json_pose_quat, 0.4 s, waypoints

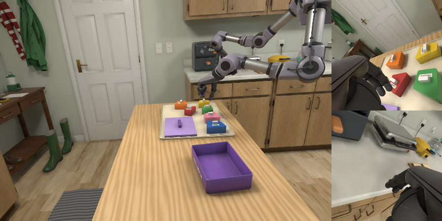R 586 -422 180, 5 -2 -100, -32 -95 0, 96, tips 15 -12 123, 26 105 124, 5 106 125, -16 106 122, -40 102 103. L 460 343 134, 15 5 -99, -91 40 -12, 34, tips 15 -22 124, 23 -71 125, 5 -71 125, -11 -40 66, -27 -37 60. Base. Camera 130 1378 475, 46 -81 -36, -88 -47 -6
{"right": {"position": [0.586, -0.422, 0.180], "rotation": [0.005, 0.986, -0.162, 0.028], "gripper": 0.096, "thumb": [0.015, -0.012, 0.123], "index": [0.026, 0.105, 0.124], "middle": [0.005, 0.106, 0.125], "ring": [-0.016, 0.106, 0.122], "little": [-0.040, 0.102, 0.103]}, "left": {"position": [0.460, 0.343, 0.134], "rotation": [0.077, -0.547, 0.833, -0.021], "gripper": 0.034, "thumb": [0.015, -0.022, 0.124], "index": [0.023, -0.071, 0.125], "middle": [0.005, -0.071, 0.125], "ring": [-0.011, -0.040, 0.066], "little": [-0.027, -0.037, 0.060]}, "base": [0.000, 0.000, 0.000]}

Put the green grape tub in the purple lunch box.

{"left": {"position": [0.461, 0.337, 0.130], "rotation": [0.034, -0.507, 0.861, -0.011], "little": [-0.027, -0.038, 0.061]}}
